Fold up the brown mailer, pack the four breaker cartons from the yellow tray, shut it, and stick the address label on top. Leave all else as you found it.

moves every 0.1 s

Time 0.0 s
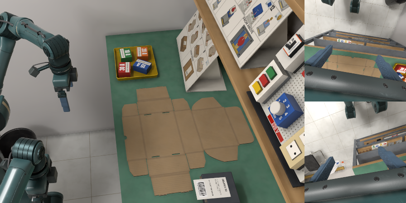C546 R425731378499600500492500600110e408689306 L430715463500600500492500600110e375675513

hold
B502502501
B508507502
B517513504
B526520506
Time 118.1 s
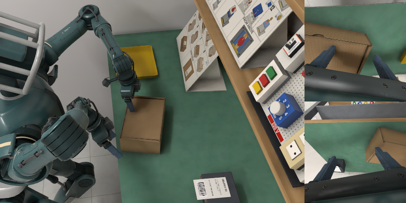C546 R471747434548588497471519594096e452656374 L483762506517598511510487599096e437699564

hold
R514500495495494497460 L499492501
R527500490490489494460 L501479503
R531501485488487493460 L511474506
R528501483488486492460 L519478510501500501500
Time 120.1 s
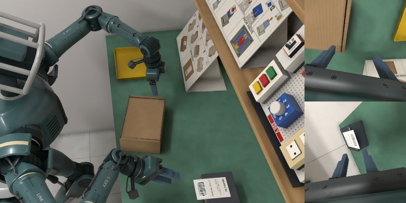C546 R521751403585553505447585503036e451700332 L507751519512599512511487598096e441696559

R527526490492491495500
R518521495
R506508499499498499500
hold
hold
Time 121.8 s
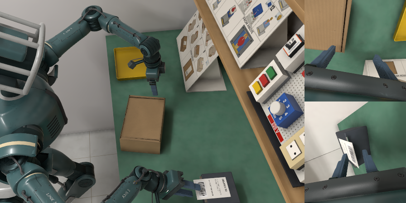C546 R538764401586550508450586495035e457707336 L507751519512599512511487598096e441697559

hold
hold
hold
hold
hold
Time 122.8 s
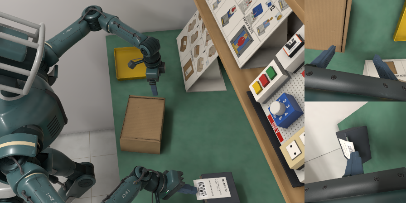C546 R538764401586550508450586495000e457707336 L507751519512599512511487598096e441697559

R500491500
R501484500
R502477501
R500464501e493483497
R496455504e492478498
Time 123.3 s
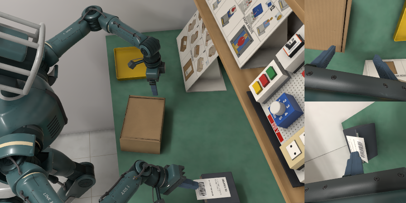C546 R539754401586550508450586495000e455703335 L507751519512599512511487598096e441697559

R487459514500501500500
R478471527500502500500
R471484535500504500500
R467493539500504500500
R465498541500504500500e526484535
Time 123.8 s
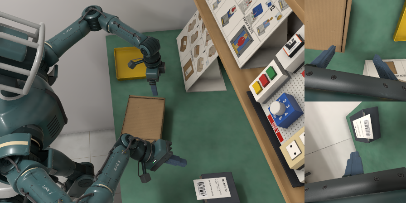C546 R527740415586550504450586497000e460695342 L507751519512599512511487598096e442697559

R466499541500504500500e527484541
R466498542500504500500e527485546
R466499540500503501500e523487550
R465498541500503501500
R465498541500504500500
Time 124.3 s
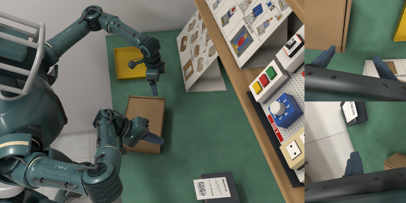C546 R508740436586550499450586500000e472687366 L507751519512599512511487598096e442697559

R466499541500504500500
R465499541500504501500e507488564
R465498541500503501500e494474567
R466498541500503500500e482466568
R468500543500503500500e474467568
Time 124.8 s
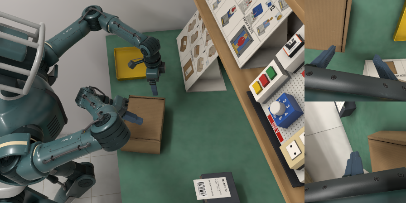C546 R490738457586550493450587504000e473677400 L507751519512599512511487598096e442696559

R474502545500503501500e473480562
R483506548e481498554
R493510547501501500500e489512544
R499508530e494511526
R501503512
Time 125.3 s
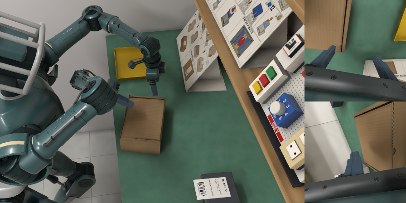C546 R483742479586550489450587506000e464676426 L507752519512599512511487598096e442697559

R501500501
hold
R502500497500499500536
R510501481500498500500
R519502464500497500500
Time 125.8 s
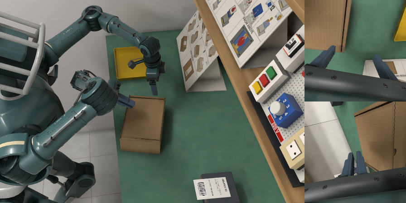C546 R484742476586550491450587505012e465675423 L507751519512599512511487598096e441697559

R523502455500497500500
R524502453500497500500e510491449
R523502454499496500500e506492448
R523502454499496500500e503495446
R524502454500497500500e500498444
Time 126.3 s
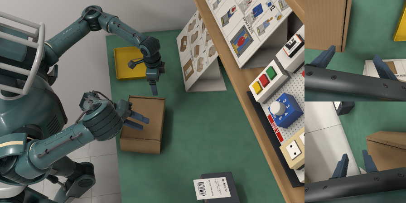C546 R497743452586550496450586502036e470672396 L507751519512599512511487598096e441697559

R524502454500497500500e496500443
R523502454500497500500e492502441
R523502454500497500500e490512436
R524502453500497500500e489528428
R523502453500497500500e485541425
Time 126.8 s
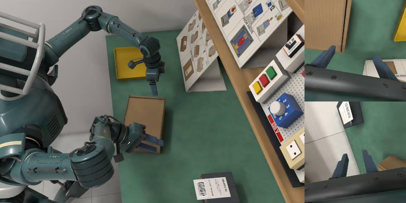C546 R509744428586551502449586499036e466677363 L507751519512599512511487598096e441697559

R523502453499497499500e478547429
R523502454499497499500e470548436
R524503454500497499500e463543444
R525506456500497500500e464537458
R526519467e479527476
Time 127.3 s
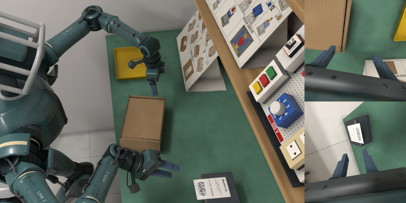C546 R521746405586551507449586496036e450700332 L507751519512599512511487598096e441697559

R526533482500499500500
R529540495
R531537501
R528526504
R522515504
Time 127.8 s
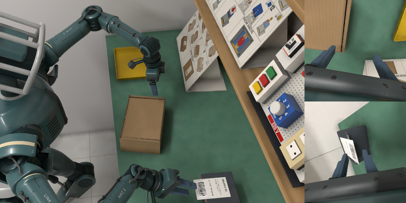C546 R536763401586551508449586495036e456707335 L507751519512599512511487598096e441697559

R515506503
R509503501
R504501501
hold
hold
hold
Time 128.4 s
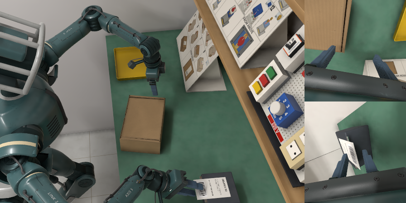C546 R541765402586551508450586496036e458708337 L507751519512599512511487598096e442697559

R500500500500500500464
hold
hold
hold
hold
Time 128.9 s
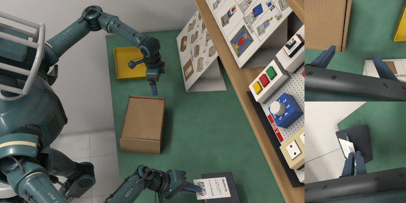C546 R541764402586550508450586495005e458708337 L507751519512599512511487598096e442697559

hold
R500506500500500501500
hold
R498511499
hold
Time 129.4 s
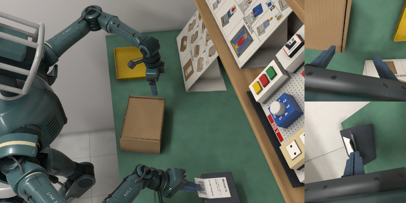C546 R541762402588547508453588495001e458708337 L507751519512599512511487598096e442697559

hold
R499505500
R499498500
R499491500e498488500
R499481500
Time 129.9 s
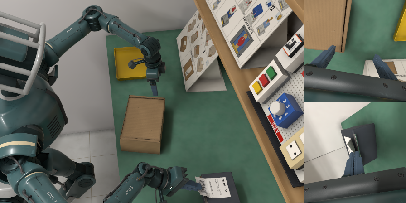C546 R541759402587550508451587495000e458706337 L507751519512599512511487598096e442697559

R497466501
R495456504
R486459515500501501500
R476470527500502501500e506481511
R469485535500503500500e515482521
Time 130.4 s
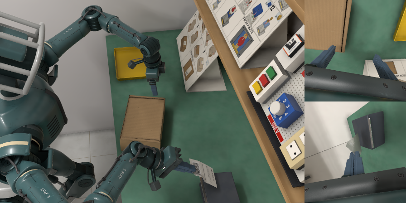C546 R534741409586551507449586496000e456697338 L507751519512599512511487598096e442697559

R467494538500504500500
R465498540500504500500
R464499541500504500500
R464499541500504500500
R465499540500504500500e523485549
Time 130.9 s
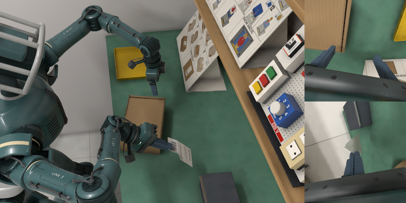C546 R515740430586550500450586500000e468691355 L507751519512599512511487598096e442696559

R465499540501504501500
R464498540501504501500
R464499540500503501500
R464499541500503500500e507487564
R464498541500504500500e495474568
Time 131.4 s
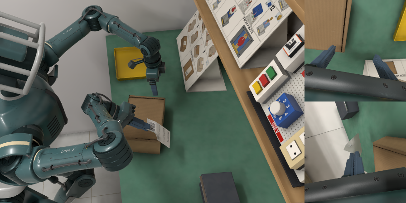C546 R496739451586550495450586503000e476685385 L507751519512599512511487598096e442696559

R464498541500504500500e483466570
R468500541500503501500e474468566
R473502543500502501500e474480560
R483507547500502500500e481499554
R492510548e488512546
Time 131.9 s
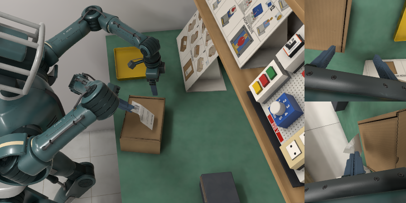C546 R483740473586550489450587506000e466673419 L507751519512599512511487598096e442697559

R498508532e495511527
Re499504508
hold
hold
hold
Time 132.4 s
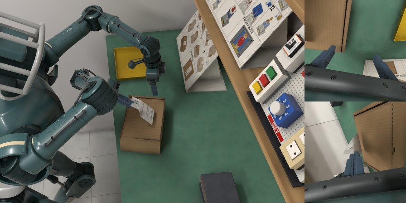C546 R483742479586550490450586506000e464676426 L507751519512599512511487598096e442697559

hold
R501510500
R500520500
R497524501
R495521501
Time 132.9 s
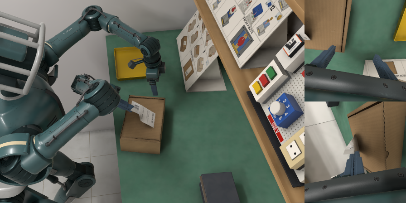C546 R482749479586550490450587506000e465680428 L507751519512599512511487598096e442697559

R494520501
R493520500
R494518501
R496515500
R499511500
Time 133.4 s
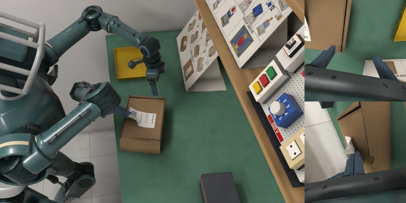C546 R480758479586550490450587506000e465686433 L507751519512599512511487598096e442697559

R500508500e498502504
R500505500
hold
hold
hold
R500498500500500501512
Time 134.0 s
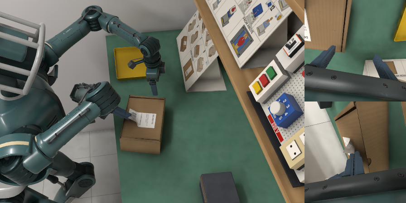C546 R480760479586550490450587506000e465686434 L507751519512599512511487598096e441697559

R500497500
R500497500500500500500
R500497500
R496497500
R490497501
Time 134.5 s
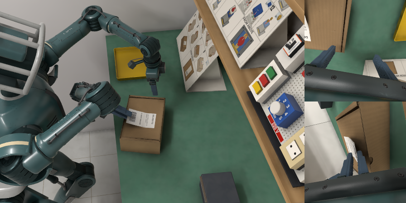C546 R479758479586551490450586506012e465686434 L507751519512599512511487598096e442697559

R481495503
R477493503
R484494501
hold
R500500500
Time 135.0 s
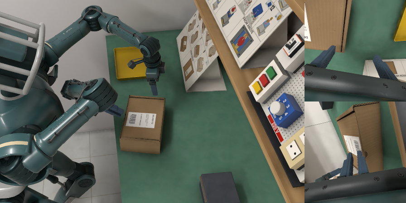C546 R472756480586550490450586506012e462685437 L507751519512599512511487598096e441697559

hold
hold
hold
R500489485503502505540 L500500500500500500460
R500477469506504510540e517478456 L499500498500500500460
R503472460509505512540e512467444 L498500485499500501460
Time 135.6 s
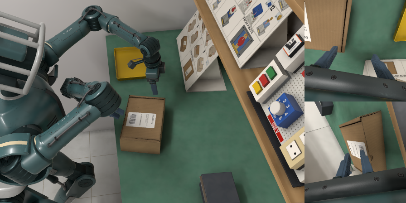C546 R472750472580559490443581513029e466681428 L507751518512599512511487598082e441697559

R504475458509506512540e509470439 L495501471498500502460
R507480456508507512540e510482435 L494502465497499502460
R510485454507507511537 L494502464497499502460
R511488454507508510500 L494501465496500502460
R512488453508508510500 L494501465496500503468
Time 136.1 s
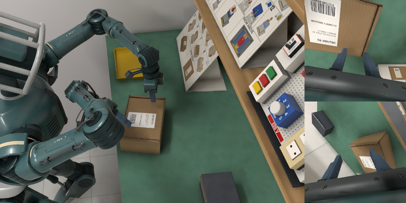C546 R476741449565575491430565532074e471673394 L504752500509599506511493599037e447696552

R512488454508508510500 L494501465496500503500e512497482
R512489453507508510500 L494502464497500502500
R512489452507508510500 L494503465497500502500
R511489456507508509500 L494508467496500502500
R507493472504505506500 L496517476497500502500
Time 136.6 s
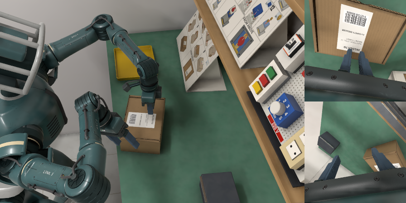C546 R481735425550586495426546549079e464681356 L501755482505600500511499599018e454697543

L498526487
L499529497
L500525499499500500500
L500515499
L500507500
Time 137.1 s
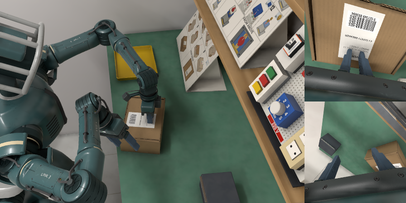C546 R481735425550587494426546549079e463681353 L501764480504600500511500599018e456702542

L499499500e499495500
L495490500
L482488502
L470494504
L476510504
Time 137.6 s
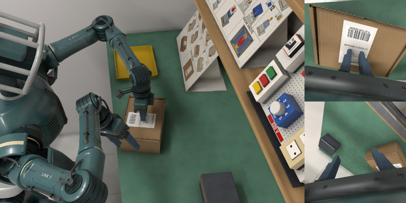C546 R482735425549587494426546549079e463682353 L492761481504600499511500599018e453699545

L489519501
L498515500
L500507500
R501501500 L499499500
L495490501
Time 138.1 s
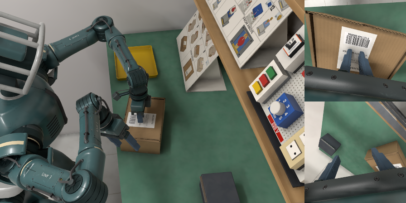C546 R482735425549587494426546549079e463682353 L491763481504600500511500599018e453701547

L482489503
L470495504e489492513
Re498497500 L476510503
L489518501
L498515500
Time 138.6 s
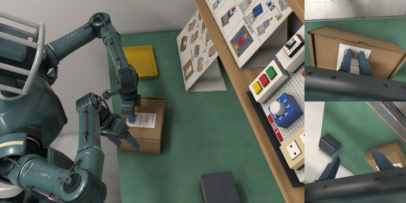C546 R482735425550587494426546549079e462681353 L482764482505600499511500599018e450699551

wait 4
R501500500
hold
R502500500
hold
R502500500
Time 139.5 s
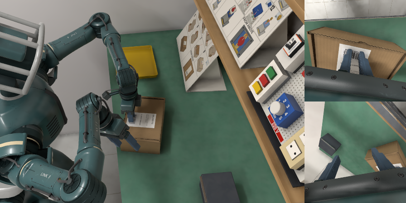C546 R482735425550587494426546549079e462681353 L482764482504600500511500599018e450699551

hold
hold
L500499500
L499490497
L498488482497500500500
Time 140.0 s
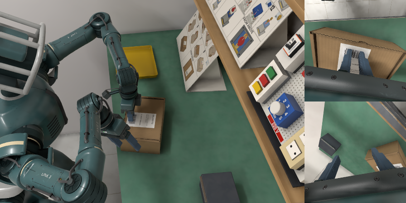C546 R482735425549587494426546549079e462681353 L481762481504600499511501599018e450699550

L496493468495500500500
L497508474496500501500
L500518489
L500515499499500500500
L500506500
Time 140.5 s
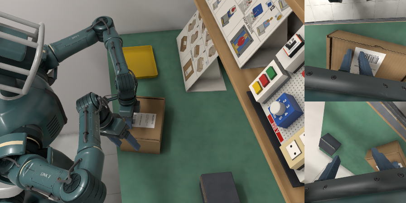C546 R482735425550587494426546549079e462681353 L481764473504600494511505599018e453700546

L501498500
L504490500
L518488498e502493494
L529494496
L524509497
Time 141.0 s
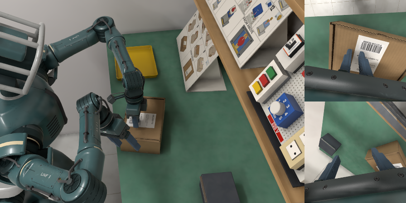C546 R482735424549587494426546549079e462681353 L489761472503600494511505599018e454699543

L512517499
L503514500
L500506500
L501498500
L504489500
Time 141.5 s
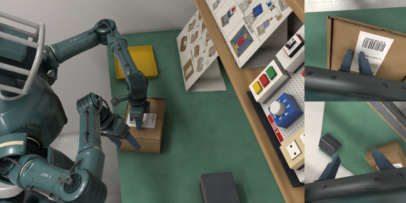C546 R482735425549587494426546549079e462681353 L490763472503600495511505599018e456701542

L518487498
L529494496
L525509497
L512518499e504507494
L502515500
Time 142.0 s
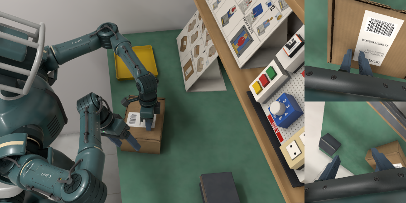C546 R482735425550587494426546549079e462681353 L499763471503600494511505599018e458702537

L500506500
L500496500
L499486500
L499484500
hold
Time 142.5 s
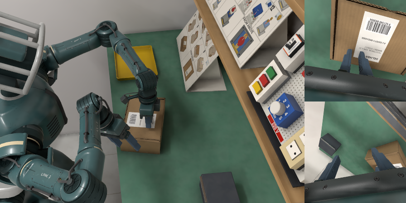C546 R482735425549587494426546549079e462681353 L499759471503600494511505599018e458700537

hold
hold
L499478502500500500540
L498458508500500500540
L495458524501500499540e485478518
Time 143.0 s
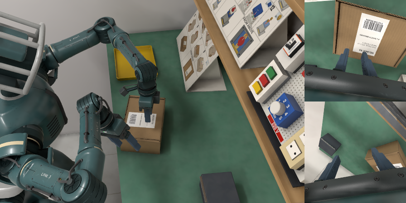C546 R482735424549587494426546549079e462681353 L499748473504600494511505599036e456696538

L490473540501500498540
L488484550501500498540
L488489554501500498540
L488491553502500498540
L488491554502500498532e467500535
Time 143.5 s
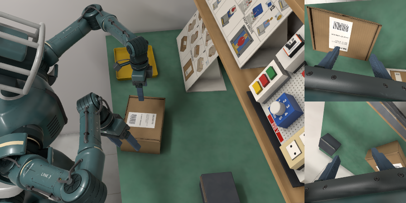C546 R482735425549587494426546549079e462681353 L492741499508600496511503599081e443694557

L488491554502500498500e465501533
L488491554e464503530
L488491554501500499500
L488492550502500498500
L492495532
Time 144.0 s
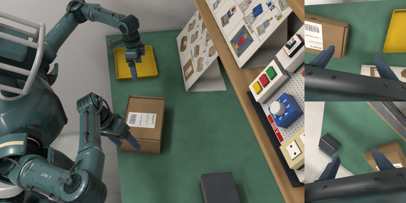C546 R482735425549587494426546549079e462681353 L486736526511599498511500599100e424696573

L498498511
hold
hold
hold
hold
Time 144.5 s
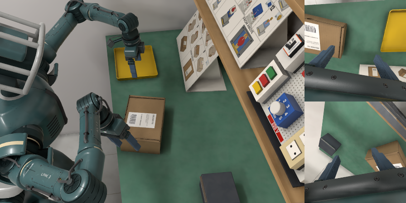C546 R482735425549587494426546549079e462681353 L486736527511599499511500599100e422696573

hold
hold
hold
hold
hold
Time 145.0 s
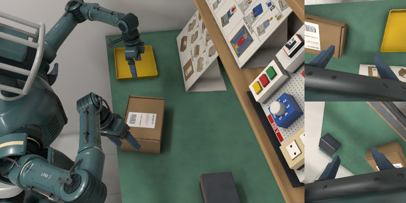C546 R482735425549587494426546549079e462681353 L486736527511599499511500599100e422696573

done
